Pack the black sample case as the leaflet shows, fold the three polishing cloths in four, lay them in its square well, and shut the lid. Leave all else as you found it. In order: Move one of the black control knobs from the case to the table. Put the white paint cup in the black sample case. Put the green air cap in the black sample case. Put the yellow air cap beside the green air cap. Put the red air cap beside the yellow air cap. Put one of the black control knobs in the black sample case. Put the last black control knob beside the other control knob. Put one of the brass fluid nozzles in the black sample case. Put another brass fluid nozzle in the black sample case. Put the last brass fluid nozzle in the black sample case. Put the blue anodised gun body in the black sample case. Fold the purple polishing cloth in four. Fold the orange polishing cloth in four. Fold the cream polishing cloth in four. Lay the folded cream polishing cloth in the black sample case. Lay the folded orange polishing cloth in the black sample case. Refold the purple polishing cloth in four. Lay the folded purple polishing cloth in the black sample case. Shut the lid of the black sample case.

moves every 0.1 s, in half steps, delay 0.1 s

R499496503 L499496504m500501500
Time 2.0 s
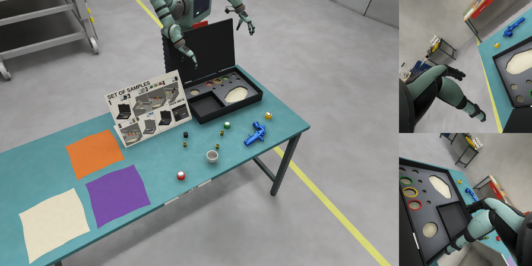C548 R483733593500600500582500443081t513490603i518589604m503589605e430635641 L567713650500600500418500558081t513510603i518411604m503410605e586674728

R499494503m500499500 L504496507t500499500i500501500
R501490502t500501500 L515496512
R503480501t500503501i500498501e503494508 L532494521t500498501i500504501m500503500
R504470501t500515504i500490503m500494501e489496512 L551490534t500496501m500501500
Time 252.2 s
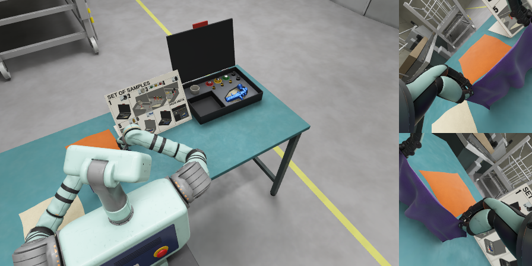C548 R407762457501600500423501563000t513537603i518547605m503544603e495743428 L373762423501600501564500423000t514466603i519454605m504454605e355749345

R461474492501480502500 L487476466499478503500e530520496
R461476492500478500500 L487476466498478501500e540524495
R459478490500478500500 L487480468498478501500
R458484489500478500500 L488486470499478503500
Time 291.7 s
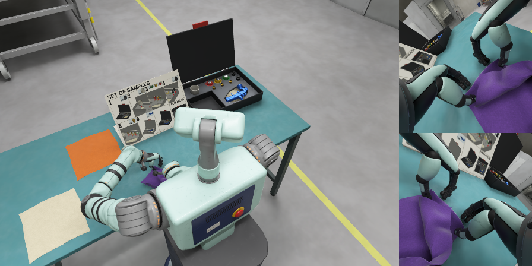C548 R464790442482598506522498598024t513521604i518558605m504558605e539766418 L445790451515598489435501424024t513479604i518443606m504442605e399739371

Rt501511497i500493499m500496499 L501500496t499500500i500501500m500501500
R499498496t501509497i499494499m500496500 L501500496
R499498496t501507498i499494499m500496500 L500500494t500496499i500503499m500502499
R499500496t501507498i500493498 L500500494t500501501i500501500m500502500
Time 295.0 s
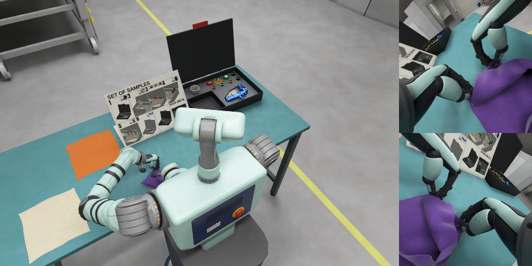C548 R463790440482598506522498598000t514535603i519548605m504547604e538766417 L444790449516598489436502424000t514469605i518456606m503456606e398739369

R502492499 L502490499
R502480499 L502480499
R502474499t501510496i499491496 L500472500t501479492i499514494
R503472501t500505498i499494498m500498499 L499470498t500486495i499510496m500505498
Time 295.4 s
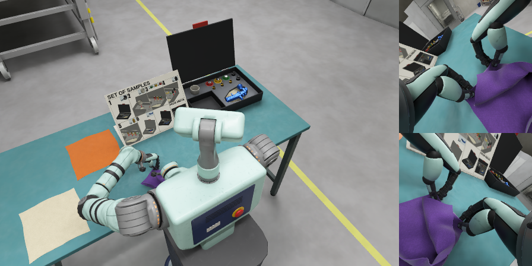C548 R463788440482598506522498598000t514535603i518548605m504547604e538766416 L444787449515598489435502424000t514469605i517456606m503456606e397738369

R501470504500496500500t500503499i499495498 L500468500500496500500t500488496i501509497m500504498
R498468507500492500500m500498500 L499468503500490500500
R499466509500490500500 L497466503500490500500t500487496
R499466511500488500500e496496520 L495466504500490500500m501505498
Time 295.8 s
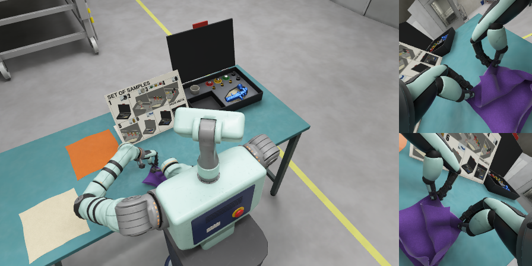C548 R462781441482598505518499598001t514534603i518548605m504548605e536766415 L443781450516598490439502421000t514469605i519456606m503456606e395735369

R499470509500490500500m500498499e496494520 L496470501499490498500i498509497
R501476508502494499500 L498476501499492498500
R499480504501496502500 L498480501500496500500t500486495
R501486502500496500500 L500486500501498502500
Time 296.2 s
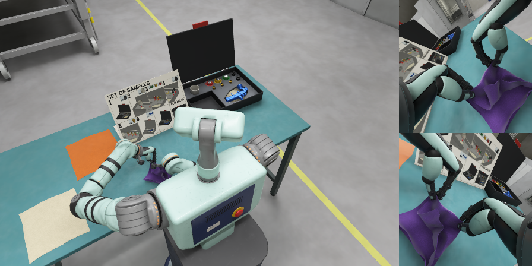C548 R462776443482598504511498599001t514534603i518548605m504547605e535765418 L442775450517598491444502417000t513470606i518457606m503456606e392732369

hold
L502496499
hold
hold
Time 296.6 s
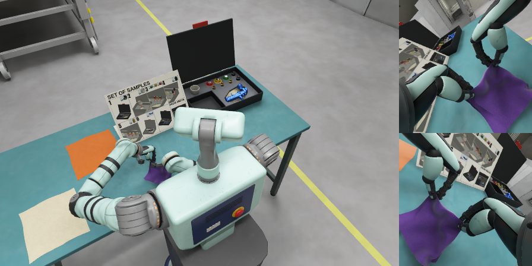C548 R462775444482598504510498599001t514534603i518548605m504547605e535765418 L441774450517598491445502417000t513470605i518457606m503456606e392731369

hold
hold
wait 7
R505480509501486502500 L506480498500484500500
R509462520501470502500 L507462496500470500500
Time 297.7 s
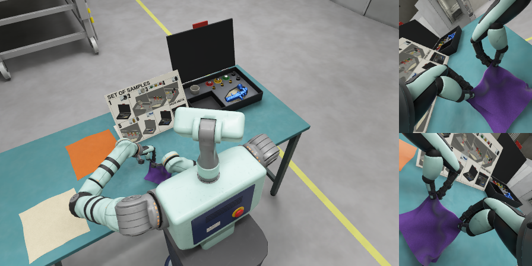C548 R462775444482598504510498599001t514534603i518548605m504547605e535765418 L441774450517598491445502417000t513470605i518457606m503456606e392731369

R511458522500466500500 L507458496500468500500t501484495i499509497
R511460520500466500500t500507498i499495499m500498499 L507460496500466500500t501482494i499511496m500506497
R511462520500466500500t500508497i499493498m500497498e521484556 L506462494500466500500t501480493i499512495m500507497
R509466520500468500500t500505499i500496499m500498499e522480560 L508466493500468500500t502478491i498513494m501507496
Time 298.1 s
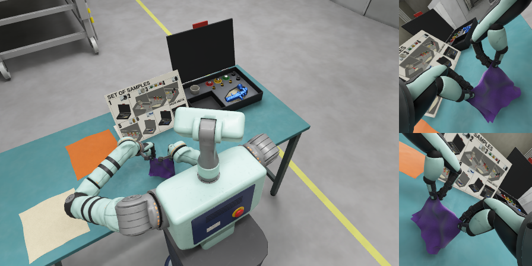C548 R463766449481598499482498598000t513534603i517548605m504547605e539763428 L443765450518598496470502405000t513470605i519458606m503456606e389728367

R507476521498468501500i500495498e528476558 L509476495500468500500t502475490i496514494m501509496
R506486519498468501500e534472558 L509486497500468500500t503472488i495513494m501510495
R506492517500470500500t500507498m500497499e536470558 L511494496500470500500
R504496518500470500500t501509497i500494498 L511496494500470500500t502478492i497510495m501507496
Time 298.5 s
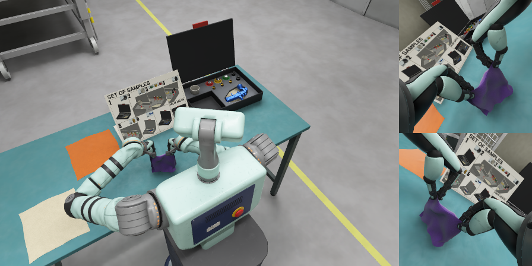C548 R465762453482598494459498591001t513534604i518547605m504547605e545758441 L444761449519598501494502400000t512470606i519460605m503457606e389728367

R504496518500470500500t501510496i500492497m500496498 L511498494500470500500t502484495i498507497m501505498
R504496518499470503500t501512495i499491497m500495498 L511498494500470500500
R502500518499470503500t501514494i499489496 L509498497500470500500
R499502522500472500500t501516493i499488495m501494497 L504502501500472500500
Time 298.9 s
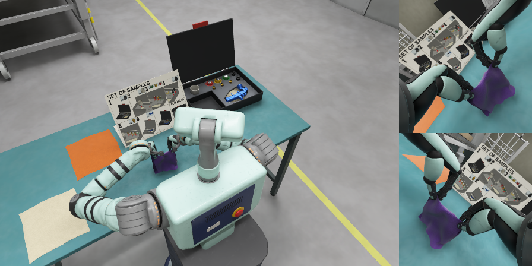C548 R465762457484598490441498581000t514535604i518547605m503547605e553752451 L446761448519598505515502401000t512470606i518458605m503457606e392731368

R495506523500482500500 L499508509500482500500
R489512525 L491514518
R485518526t500511496i499492497m500496499 L487518523
R484520527t500506498i500495498m499498499 L483520525
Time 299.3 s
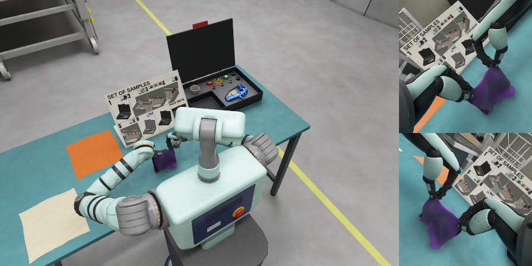C548 R463764463485598488430499572000t514535604i518547605m504546605e556748455 L445764452518598507529501404000t511470606i517458605m503457606e395734371

R484522527t500508497i500493498m500497499 L484522527t503483494i500509496
R485522526t500510496i500492497m500496498 L484522527
R485524526t500512495i499491496 L484524527t503481494i500511496m501506497
R484524527t500510496i499492497 L484524527t503483495i499509496
